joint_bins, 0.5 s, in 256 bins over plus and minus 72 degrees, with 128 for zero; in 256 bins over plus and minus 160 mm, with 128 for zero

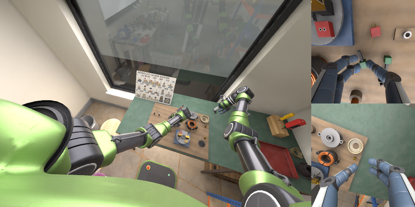R joints 17 46 44 31 -115 54, 669 -349 211, 1 -2 -100, 43 -90 2, 25, tips 0 -21 146, 12 20 147, -12 20 147. L joints -34 29 46 -29 -92 -59, 538 -36 47, -1 -12 -99, 11 99 -12, 14, tips 0 16 147, 12 -20 147, -12 -11 149. Torso joints 816. Base. Camera 106 18 960, 54 17 -82, 29 -96 0

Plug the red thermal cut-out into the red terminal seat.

128 128 128 128 128 128 51 128 128 128 128 128 128 128 128 128 128 131 120 128 133 131 0 128 128 128 128 128 128 128 128 128 128 128 128 128
